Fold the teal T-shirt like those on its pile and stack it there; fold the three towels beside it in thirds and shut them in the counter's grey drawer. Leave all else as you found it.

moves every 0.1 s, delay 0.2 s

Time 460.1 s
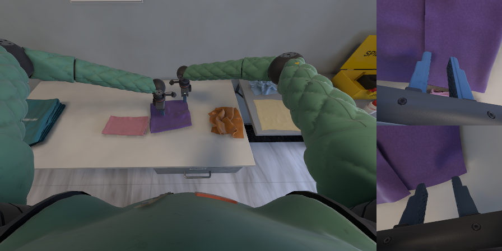C557 R491683425500600500493500600036e591578361 L458680391500600501506501400020e360558343 E500556

R496505506501497500500 L531504492500497500500e527509516
R497506505 L532506493500497500500
R498507504500498500500e482509501 L531507494500497500500
R498507503500498500500 L530508495500497500495
R497506501501498500500 L529507496500498500500
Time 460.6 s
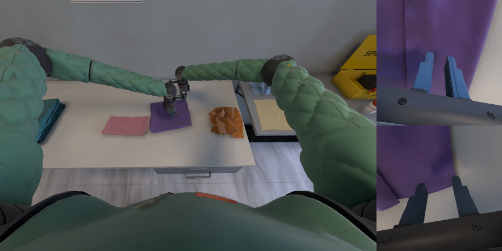C557 R489686429500600500489500599036e586580361 L473682387500600501511501401018e370561349 E500556

R498506500501498500500 L525506497500498500500
R500504500 L520504498
R500503499500499500500 L515503498500499500500
L509501499
hold
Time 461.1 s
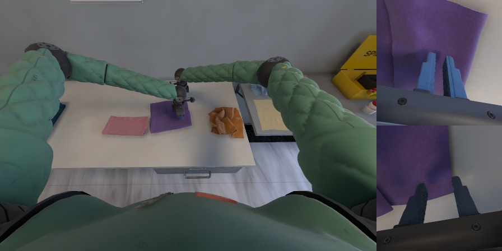C557 R488690430500600501485499599036e582582361 L485686385500600500515500401013e381566353 E500556

hold
hold
R501499499 L501500498
R501503499 L503505496
R501508498 L505511493
R501511498 L506515492
